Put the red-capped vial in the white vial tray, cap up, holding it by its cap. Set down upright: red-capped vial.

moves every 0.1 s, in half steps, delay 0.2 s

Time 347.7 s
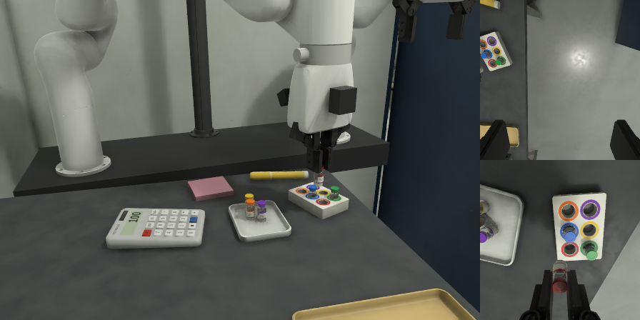C521 R531553397500600499588500548013e449455456 L581508417500600500596500527089e613459517

R422512454
R441514466
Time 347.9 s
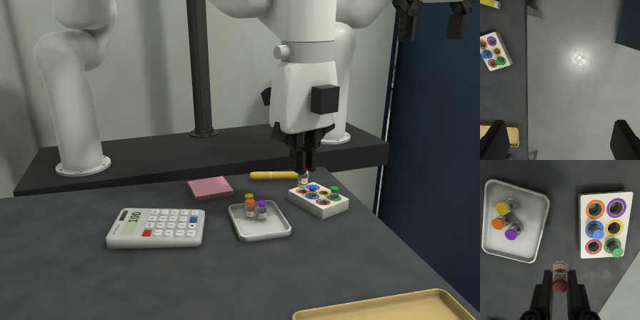C521 R522553392500600500588500548013e445453455 L581508417500600500596500528089e613459517

R458516474
R479510488
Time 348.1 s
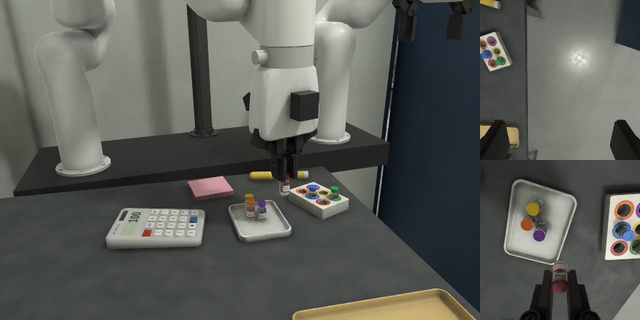C521 R516554388500600500588500548013e443452454 L581508417500600500596500528089e613459517

hold
R500500500
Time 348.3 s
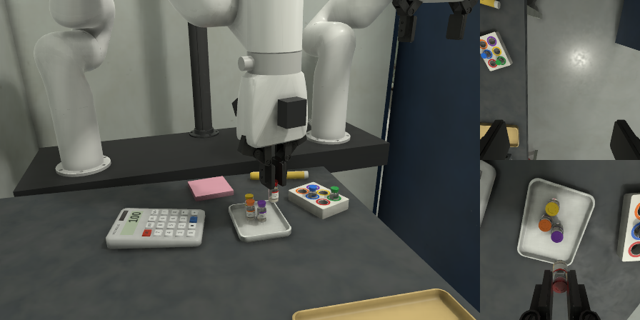C521 R513556387500600500588500548013e442451454 L581508417500600500596500527089e613459517

hold
hold
R500526500
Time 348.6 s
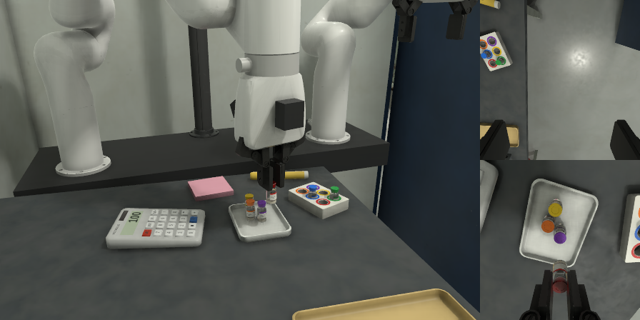C521 R513556387500600500588500548013e442451454 L581508417500600500596500527089e613459517

R500550500
R497562504
R500546500
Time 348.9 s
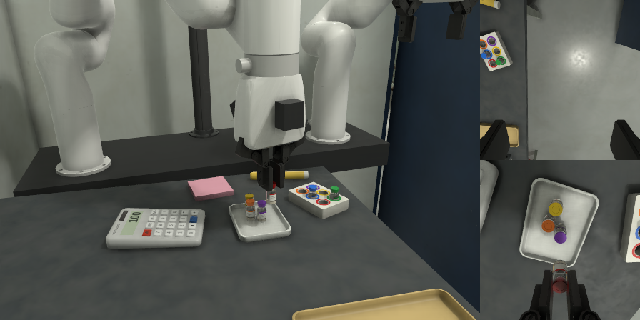C521 R513558386500600500588500548013e444453453 L581508417500600500596500527089e613459517

R501528497
R500520500
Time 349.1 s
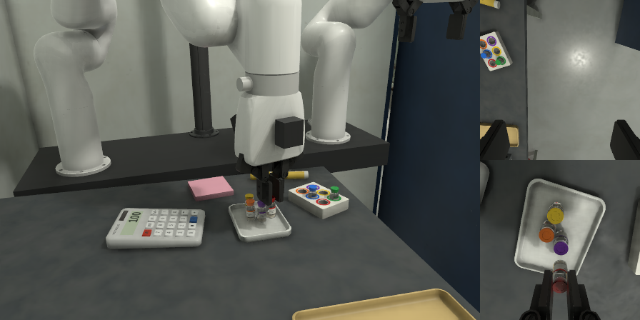C521 R513564387500600500588500548013e446454452 L581508417500600500596500527089e613459517

R500508500
R500502500
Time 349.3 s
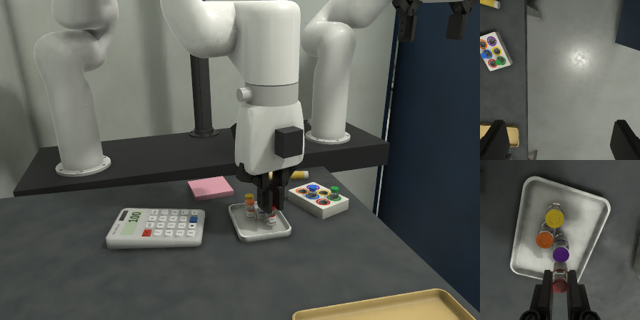C521 R513567387500600500588500548013e447455452 L581508417500600500596500527089e613459517

hold
hold
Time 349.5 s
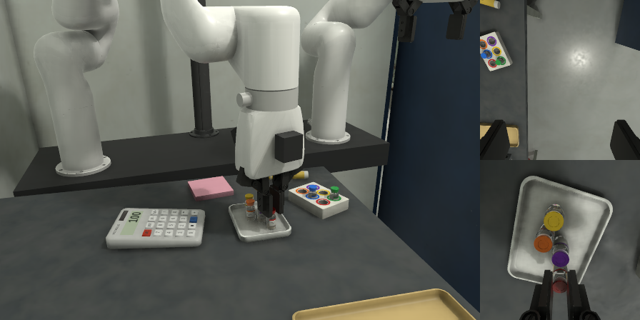C521 R513567387500600500588500548013e447455452 L581508417500600500596500527089e613459517

R500500500500500500510
hold
hold
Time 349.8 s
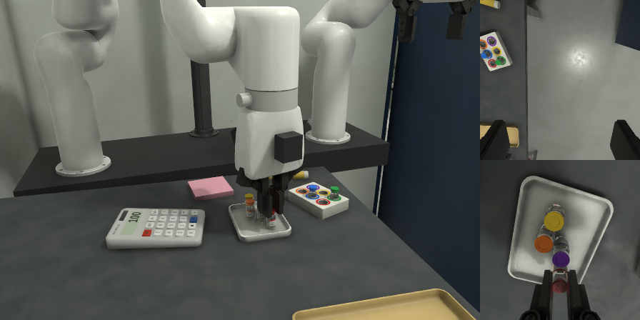C521 R513567387500600500588500548013e447455452 L581508417500600500596500527089e613459517

R500500500
R500490500
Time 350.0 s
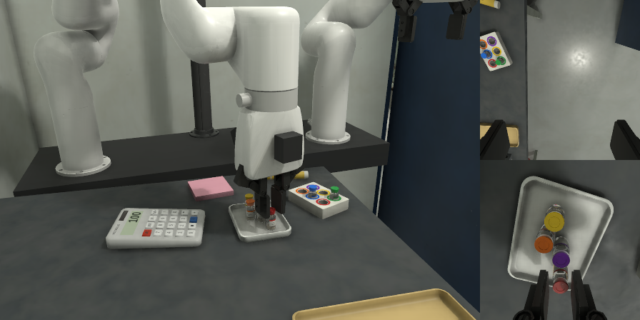C521 R513567387500600500588500548023e447455452 L581508417500600500596500527089e613459517

R500472500
R502442499500500500508
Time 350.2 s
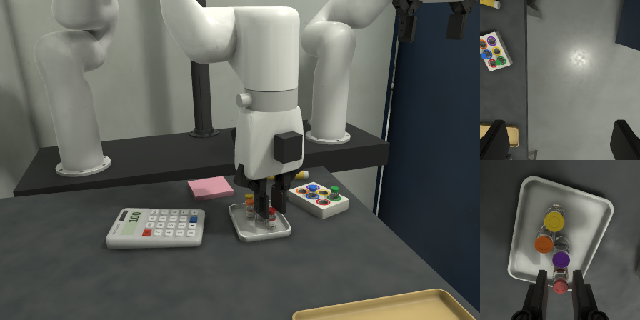C521 R513567387500600500588500548023e447455452 L581508417500600500596500527089e613459517

R502418499e469478515
R500408500500500500540e468478516
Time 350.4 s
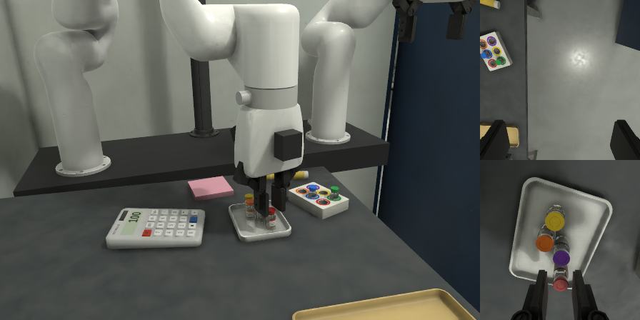C521 R513564387500600500588500548023e445453453 L581508417500600500596500527089e613459517

R500410500500500500540
R500434500501500502540
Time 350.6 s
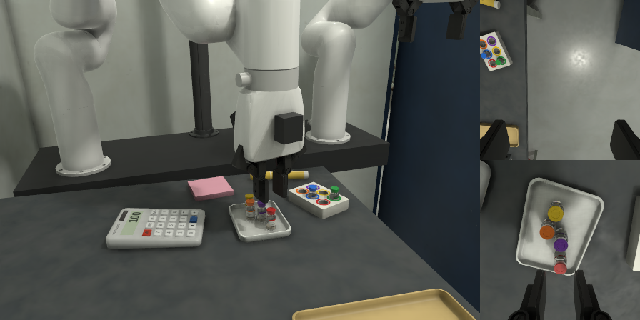C521 R513556387500600500588500548034e441451454 L581508417500600500596500527089e613459517

R500464500501500502531
hold
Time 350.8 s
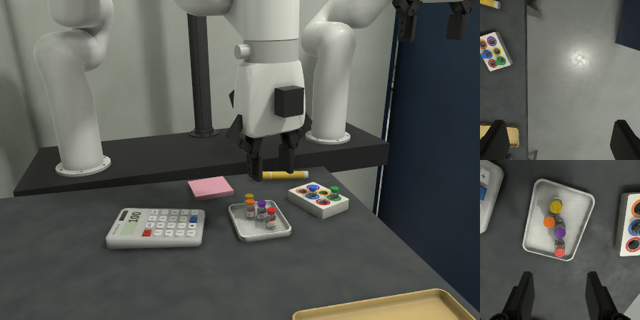C521 R513547386501600499588500548068e438449455 L581508417500600500596500527089e613459517

hold
hold
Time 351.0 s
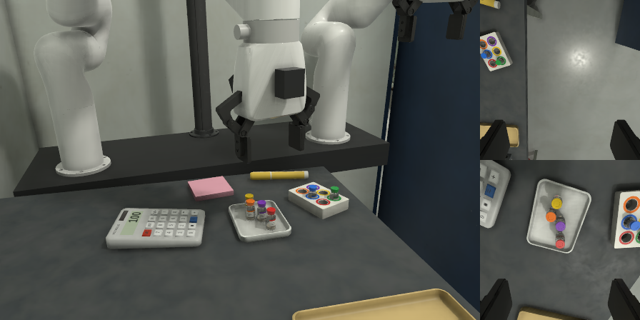C521 R513545387500600500588500548089e438449455 L581508417500600500596500527089e613459517

hold
hold
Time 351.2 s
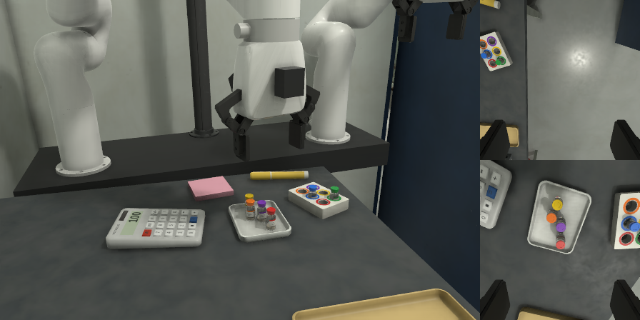C521 R513545387500600500588500548089e438449455 L581508417500600500596500527089e613459517

hold
hold
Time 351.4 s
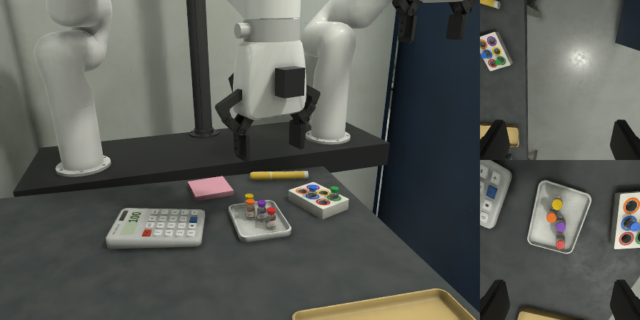C521 R513545387500600500588500548089e438449455 L581508417500600500596500527089e613459517

hold
hold
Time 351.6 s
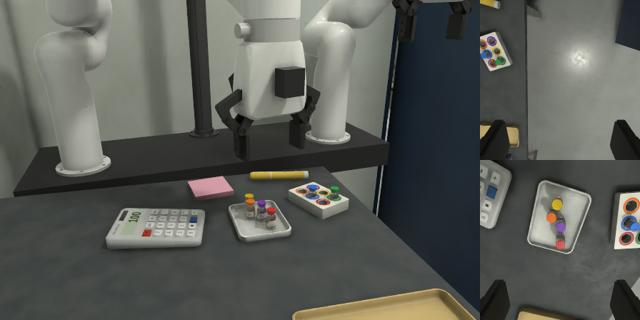C521 R513545387500600500588500548089e438449455 L581508417500600500596500527089e613459517

hold
hold
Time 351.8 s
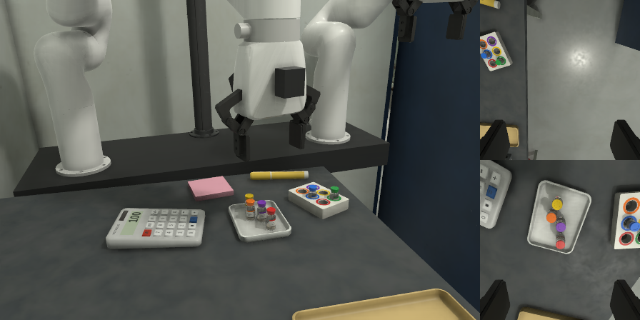C521 R513545387500600500588500548089e438449455 L581508417500600500596500527089e613459517

done
